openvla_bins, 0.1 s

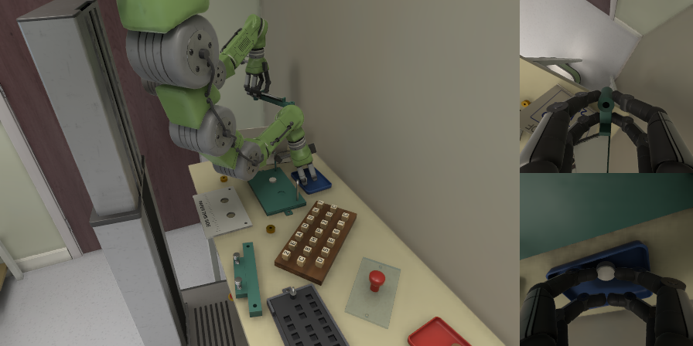R 176 22 1199, 33 77 55, -7 -56 82, 19, tips 18 -17 130, 18 18 130, -18 8 127, -18 -8 127. L -7 -322 1363, 4 82 56, 67 -44 60, 11, tips 19 13 145, 18 -14 145, -18 -14 145, -18 13 146. Base. Camera 1514, -4 -82 -57

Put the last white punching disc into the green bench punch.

128 126 127 128 128 128 8 128 128 128 128 128 128 128 128 128 128 128 128 128 128 128 128 128 128 0 128 128 128 128 128 128 128 128 128 128 128 128 128 128 128
